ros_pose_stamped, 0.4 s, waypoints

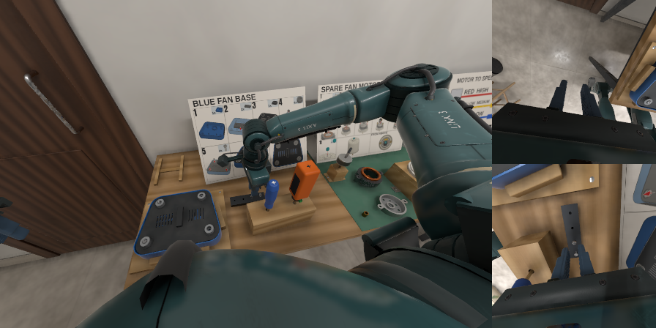R 391 -152 64, -1 0 -100, 100 -5 -1, 17. L 399 402 145, 0 1 -100, -12 -99 -1, 27. Base. Head -19 46. Camera 105 -27 499, 66 -23 -72, -33 -94 0
right_pose: {position: {x: 0.3907, y: -0.1516, z: 0.0636}, orientation: {x: -0.726, y: -0.688, z: 0.002, w: 0.002}}
right_gripper: {position: 0.0171}
left_pose: {position: {x: 0.3985, y: 0.4025, z: 0.1448}, orientation: {x: -0.998, y: 0.062, z: 0.002, w: 0.003}}
left_gripper: {position: 0.0272}
base: {forward: 0.0000, left: 0.0000, turn_left: 0.000}
head: {pan: -0.338, tilt: 0.799}

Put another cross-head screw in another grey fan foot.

right_pose: {position: {x: 0.3910, y: -0.1514, z: 0.0309}, orientation: {x: -0.726, y: -0.688, z: 0.002, w: 0.002}}
left_pose: {position: {x: 0.3983, y: 0.4024, z: 0.1445}, orientation: {x: -0.998, y: 0.062, z: 0.002, w: 0.003}}
base: {forward: -0.0002, left: -0.0001, turn_left: 0.000}
head: {pan: -0.336, tilt: 0.798}
